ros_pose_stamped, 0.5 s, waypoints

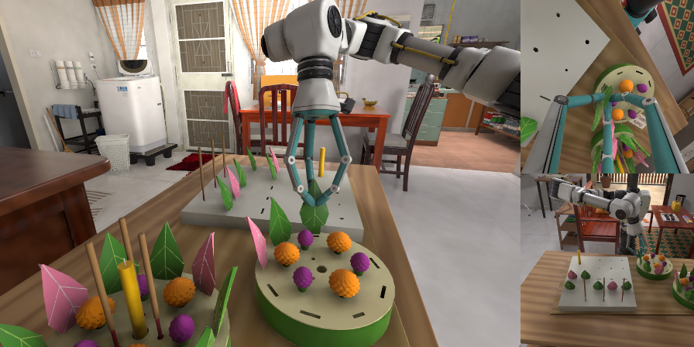R 496 18 899, -7 28 -96, -22 93 29, 4, tips 0 -12 199, 6 5 197, -5 4 197. Camera 490 442 1105, 22 -91 -35, -97 -23 0
pose: {position: {x: 0.4964, y: 0.0183, z: 0.8994}, orientation: {x: 0.113, y: -0.983, z: -0.146, w: 0.019}}
gripper: {position: 0.0042}
thumb: {thumb_x: 0.0000, thumb_y: -0.0117, thumb_z: 0.1991}
index: {index_x: 0.0056, index_y: 0.0048, index_z: 0.1969}
middle: {middle_x: -0.0051, middle_y: 0.0040, middle_z: 0.1969}

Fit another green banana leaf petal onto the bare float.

pose: {position: {x: 0.4977, y: 0.0190, z: 0.8862}, orientation: {x: 0.132, y: -0.983, z: -0.127, w: 0.019}}
gripper: {position: 0.0180}
thumb: {thumb_x: 0.0000, thumb_y: 0.0166, thumb_z: 0.1871}
index: {index_x: -0.0010, index_y: -0.0143, index_z: 0.1906}
middle: {middle_x: 0.0027, middle_y: -0.0150, middle_z: 0.1898}
